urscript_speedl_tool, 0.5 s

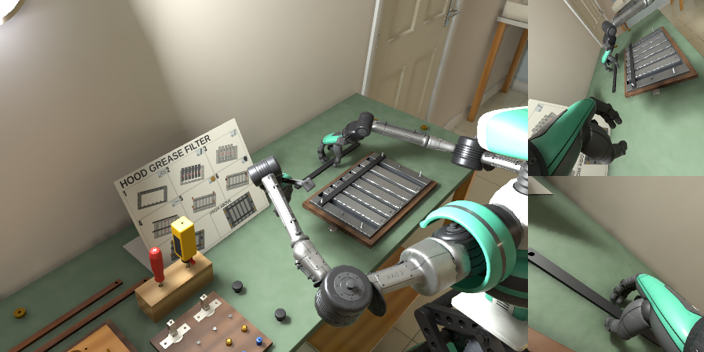R 246 976 1316, 1 100 1, -73 0 69, 31, tips 15 24 125, 24 69 125, 6 70 125, -10 40 66, -21 39 60. L 56 838 923, -1 100 0, -33 0 -94, 30, tips 15 -24 124, 24 -69 125, 6 -69 125, -10 -40 66, -21 -39 60. Base. Camera 991, 1 62 78, 100 -1 0

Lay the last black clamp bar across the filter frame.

speedl(in_tool([0.000, 0.000, 0.000, 0.00, 0.00, 0.00]), a=5) # right
rq_move(202) # right
set_thumb([0.000, 0.012, 0.001]) # right
set_index([0.000, -0.006, 0.000]) # right
set_middle([0.000, -0.010, 0.000]) # right
set_ring([0.000, 0.000, 0.000]) # right
set_little([0.000, 0.000, 0.000]) # right
speedl(in_tool([0.000, 0.000, 0.000, 0.00, 0.00, 0.00]), a=5) # left
rq_move(175) # left
set_thumb([0.000, 0.000, 0.000]) # left
set_index([0.000, 0.000, 0.000]) # left
set_middle([0.000, 0.000, 0.000]) # left
set_ring([0.000, 0.000, 0.000]) # left
set_little([0.000, 0.000, 0.000]) # left
set_base([0.000, 0.000, 0.000])
